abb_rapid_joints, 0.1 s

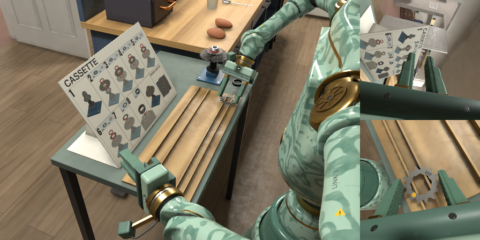R joints 78 72 -108 120 -98 35 -48, 370 -219 34, 15 58 -80, 97 -26 0, 58. L joints 43 99 -77 125 -89 -41 93, 439 354 229, 88 -47 -1, 0 -1 100, 17. Torso joints 367. Base. Camera 152 741 734, 30 -70 -64, -92 -40 1
T_ROB_R: MoveAbsJ [78.1,71.8,-108.3,119.6,-98.1,35.5,-47.6], vmax, fine, tool0;
T_ROB_R: g_MoveTo 58.3;
T_ROB_L: MoveAbsJ [43.0,98.7,-76.8,125.1,-88.8,-41.2,92.5], vmax, fine, tool0;
T_ROB_L: g_MoveTo 17.2;
Set_torso [366.8];
Set_base [0.0,0.0,0.0];

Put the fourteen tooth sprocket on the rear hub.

T_ROB_R: MoveAbsJ [78.9,72.4,-107.9,120.4,-98.2,36.6,-47.4], vmax, fine, tool0;
T_ROB_R: g_MoveTo 55.5;
